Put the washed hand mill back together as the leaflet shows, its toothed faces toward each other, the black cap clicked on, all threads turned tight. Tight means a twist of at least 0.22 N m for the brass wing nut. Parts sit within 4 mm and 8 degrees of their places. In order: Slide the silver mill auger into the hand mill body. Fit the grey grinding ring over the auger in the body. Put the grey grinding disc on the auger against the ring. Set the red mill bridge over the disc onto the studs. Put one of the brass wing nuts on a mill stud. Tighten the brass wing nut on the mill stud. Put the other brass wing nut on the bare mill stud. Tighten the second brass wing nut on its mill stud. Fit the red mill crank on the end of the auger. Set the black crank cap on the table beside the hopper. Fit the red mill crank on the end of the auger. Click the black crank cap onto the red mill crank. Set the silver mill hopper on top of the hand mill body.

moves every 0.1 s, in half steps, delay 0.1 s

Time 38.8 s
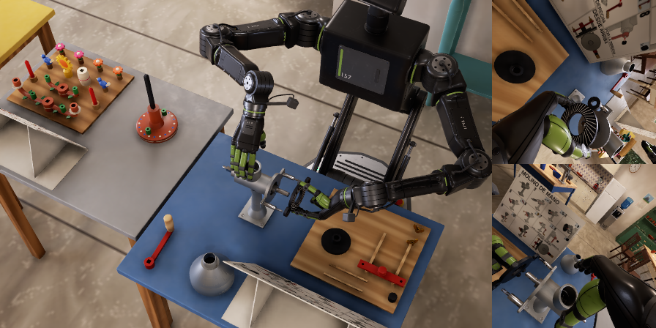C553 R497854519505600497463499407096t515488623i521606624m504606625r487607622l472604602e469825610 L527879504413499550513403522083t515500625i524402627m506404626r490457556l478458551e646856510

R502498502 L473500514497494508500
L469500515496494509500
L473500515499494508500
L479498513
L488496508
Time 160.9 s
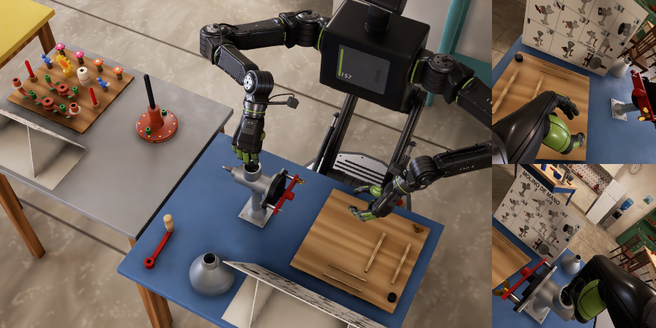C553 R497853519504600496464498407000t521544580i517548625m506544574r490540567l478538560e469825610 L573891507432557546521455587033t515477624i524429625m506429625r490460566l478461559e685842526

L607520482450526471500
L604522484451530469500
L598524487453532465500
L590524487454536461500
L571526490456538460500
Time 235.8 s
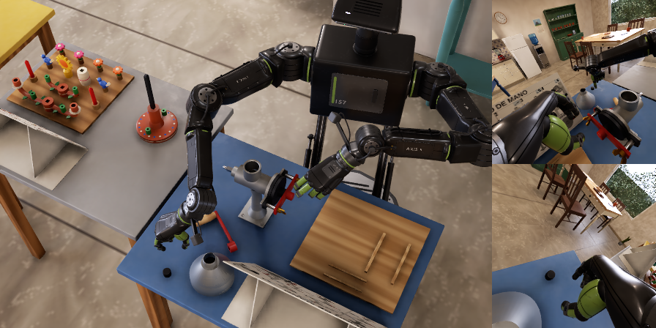C553 R437900481502600501400502499030t515515624i515576625m506543574r490540566l479539559e463833556 L531853495465592520573513567034t515478624i524429625m506429625r490460566l479461560e643821503

R550488576510574500500t501511499i501490499m500500499r500501499l500500499e512488490
R548494582508574499500t500504500i500499500m500500501r500500499l501500500e500500500
R543508587506574499500t500507499i500495499m500500499l500500499e490508512
R538518584504574499500t499497500i499505500m500500501r500500501l500500501e487512514
R528526572504570499500
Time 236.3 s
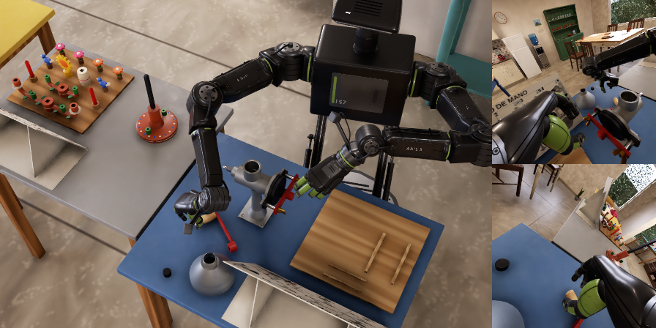C553 R449900501504600504422501562021t515521624i515571625m506543574r490540566l479539559e463831556 L531853495465592520573513567034t515478624i524429625m506429625r490460566l479461560e643821503

R521528554506564499500i500504501
R512520535506550499500t500499500
R507510518506534501500
R505504509
R503500505500506500500
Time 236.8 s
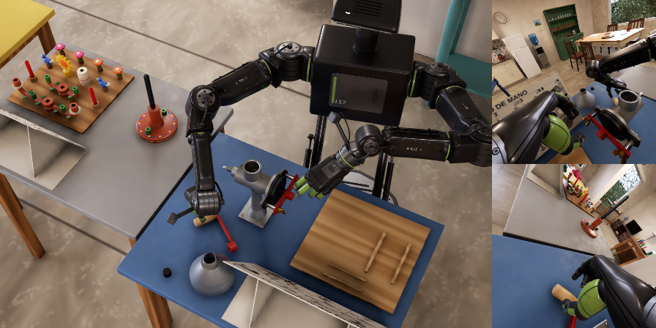C553 R453905511506600506457497590026t515518624i515575626m506543574r490540566l479539560e462836557 L530853495465592520573513567034t515478624i524429625m506429625r490460566l479461560e643821503

hold
R500496502500500500500
hold
R502498500
R504506501
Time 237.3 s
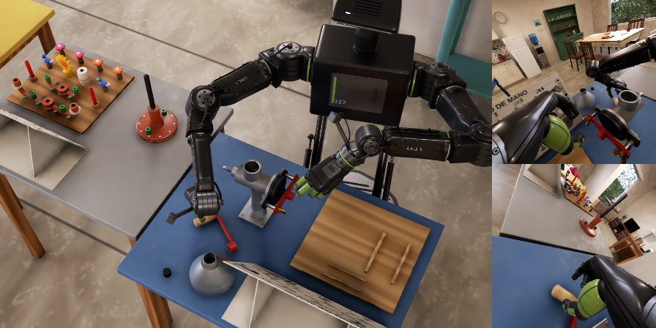C553 R453905511506600506458498591026t515518624i515575626m506543574r490540566l479539560e462836557 L530853495465592520573513567034t515478624i524429625m506429625r490460566l479461560e643821503

R504514501498500502500
R502524500494498501500
R502532500494498501500
R502532500494500501500
R502528498
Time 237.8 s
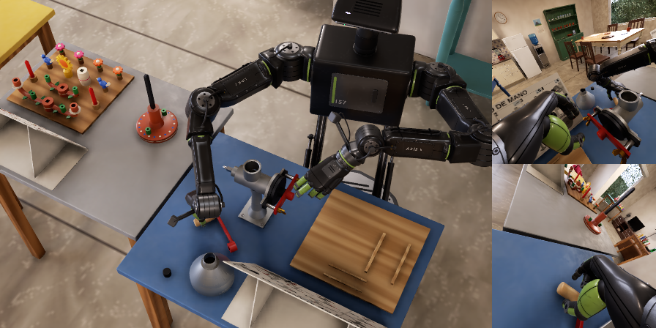C553 R453913511506600502457501590026t515518624i515575626m506543574r490540566l479539560e461839558 L530853495465592520573513567034t515478624i524429625m506429625r490460566l479461560e643821503

R502518500
R504508501
R502502502
hold
hold
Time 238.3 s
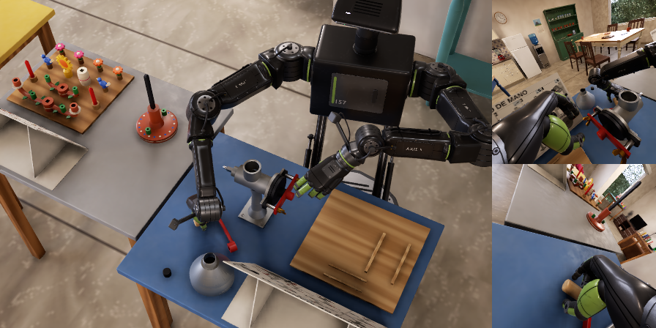C553 R453916510506600501457501590026t515518624i515575626m506543574r490540566l479539560e461841557 L530853495465592520573513567034t515478624i524429625m506429625r490460566l479461560e643821503

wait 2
Rt500505500i500494500
hold
Rt500505500i500494500
Rt500504500i500494500
Rt500503500i500494499
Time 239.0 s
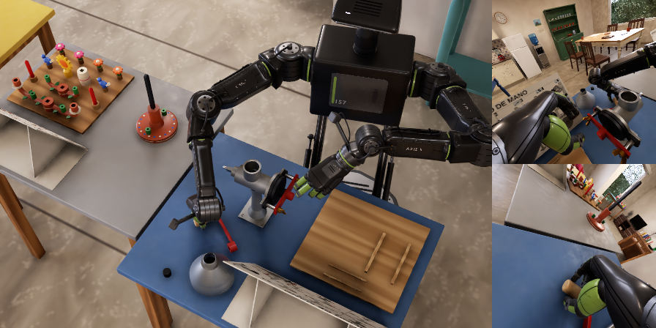C553 R453916511506600501457501591018t515524624i515569626m506543574r490540566l479539560e461841557 L530853495465592520573513567034t515478624i524429625m506429625r490460566l479461560e643821503

Rt500503500i500494499
Rt500504500i500495500
Rt500504500i500501500
Rt500501500i500498500l500500499
Rt501506499i501493498m500500498r500500498l500500498
Rt501510497i502488496m500500497r500500497l501500497
Rt501512497i502487496m500500497r500500497
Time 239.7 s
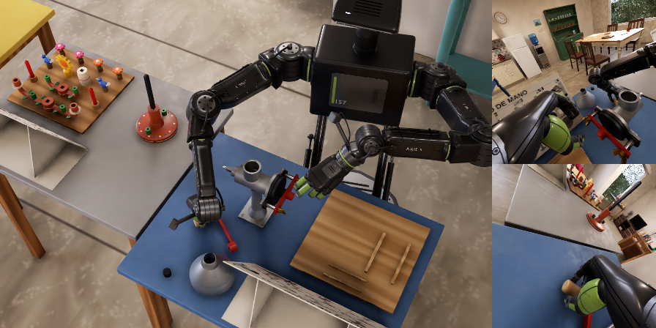C553 R453916511506600501457501591011t515527624i516564625m506543573r490540565l478539559e461841557 L530853495465592520573513567034t515478624i524429625m506429625r490460566l479461560e643821503

Rt501513496i502487496m500500497r500500497l501501497
Rt501513497m500500497r500500497
Rm500500497r500500497l500500498
Rm500500497r500500497l500500498
hold
Rm500500497r500501497l500501498
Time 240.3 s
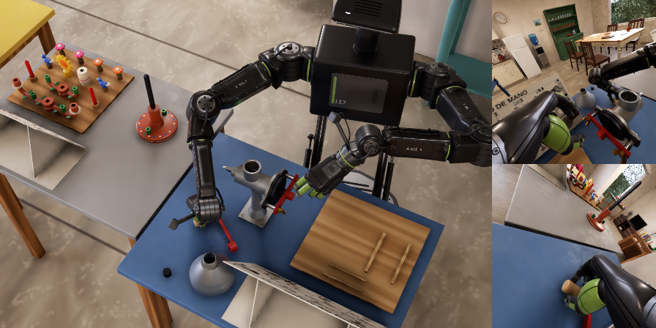C553 R453916510506600501458501591011t515528624i516563625m506544567r490540560l479540554e461841557 L530853495465592520573513567034t515478624i524429625m506429625r490460566l479461560e643821503

hold
Rm500500497l500501498
R502496502m500501498r499501498
hold
hold
R495496505500496500500
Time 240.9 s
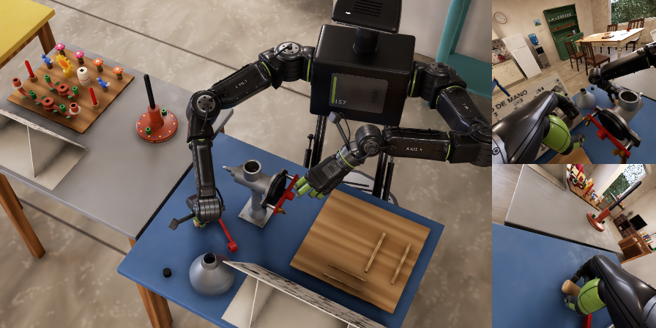C553 R453916511506600501458501591011t515528624i516563625m506544564r490542556l478541551e461841557 L530853495465592520573513567034t515478624i524429625m506429625r490460566l479461560e643821503

R484494507500492500500m500501499r500501499l500501499
R470494509500486500500
R458494509500482500500
R450496505500478500500
R449496499500474500500
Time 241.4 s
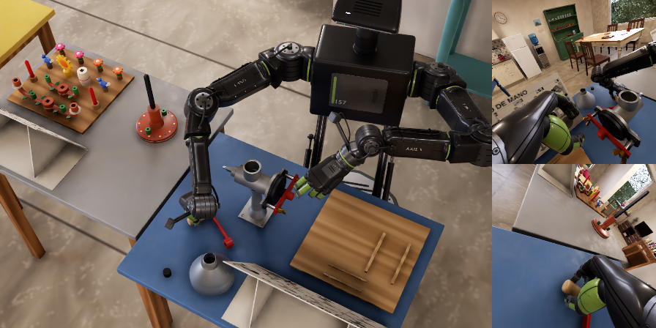C553 R446916512506600502449501586012t515528624i516563625m506545563r490542556l478542551e460840560 L530853495465592520573513567034t515478624i524429625m506429625r490460566l479461560e643821503

R448496493500470502500
R449494487500468502500
R453496477498464500500
R456496472498462500500
R461496467500460502500
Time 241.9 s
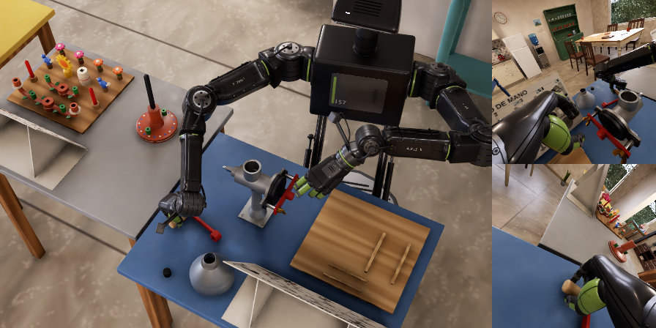C553 R432916509506600503427502568011t515528624i516563625m506545563r490543556l478542550e459840561 L530853495465592520573513567034t515478624i524429625m506429625r490460566l479461560e643821503

R466496462500460502500
R471496456500458500500
R474496453500458500500
R478496453498460502500
R483496456498464502500
